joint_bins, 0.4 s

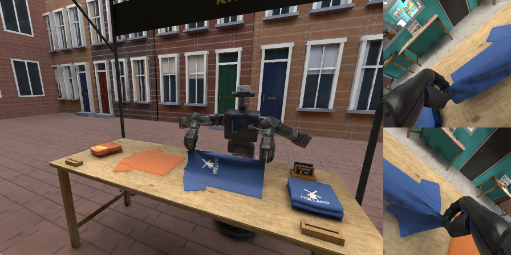R joints 96 45 -70 95 -118 83 -133, 606 -218 144, -1 0 -100, 100 0 -1, 0, tips 17 44 121, 20 60 126, 5 59 125, -13 53 122, -28 55 109. L joints 88 41 -58 95 56 -89 44, 608 215 143, -1 0 -100, -100 0 1, 0, tips 19 -47 121, 21 -61 126, 5 -56 124, -13 -53 122, -27 -55 109. Torso joints 185. Base. Camera 1614 242 545, -88 -41 -22, -42 91 0

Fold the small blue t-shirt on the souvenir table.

140 112 130 95 133 130 110 0 128 128 128 128 128 128 128 128 128 128 128 128 128 128 128 143 112 129 95 130 127 111 0 128 128 128 128 128 128 128 128 128 128 128 128 128 128 128 128 128 128 128
